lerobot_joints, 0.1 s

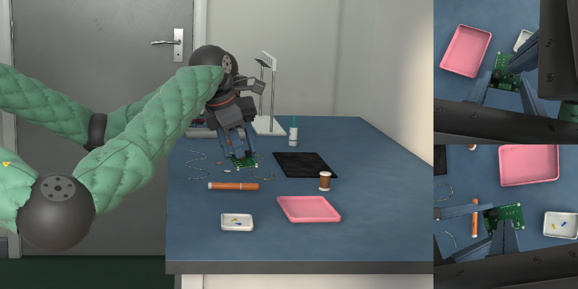R joints 67 13 -61 93 -125 91 49, 839 147 128, 31 27 -91, 33 -93 -16, 0. L joints 49 38 -35 103 72 -86 149, 840 180 121, 27 -51 -81, -95 -30 -13, 49. Torso joints 567. Camera 872 -1259 470, -6 97 -23, 100 6 3
{"right_j1.pos": 66.9, "right_j2.pos": 13.2, "right_j3.pos": -60.9, "right_j4.pos": 93.4, "right_j5.pos": -125.0, "right_j6.pos": 91.2, "right_j7.pos": 49.5, "right_grip.pos": 0, "left_j1.pos": 48.6, "left_j2.pos": 37.7, "left_j3.pos": -34.8, "left_j4.pos": 103.3, "left_j5.pos": 72.3, "left_j6.pos": -85.5, "left_j7.pos": 149.3, "left_grip.pos": 44, "t1.pos": 567.3}

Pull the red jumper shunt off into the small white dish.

{"right_j1.pos": 67.1, "right_j2.pos": 13.3, "right_j3.pos": -60.7, "right_j4.pos": 93.6, "right_j5.pos": -124.8, "right_j6.pos": 91.5, "right_j7.pos": 49.6, "right_grip.pos": 0, "left_j1.pos": 48.6, "left_j2.pos": 37.7, "left_j3.pos": -34.9, "left_j4.pos": 103.3, "left_j5.pos": 72.2, "left_j6.pos": -85.6, "left_j7.pos": 149.3, "left_grip.pos": 36, "t1.pos": 567.3}
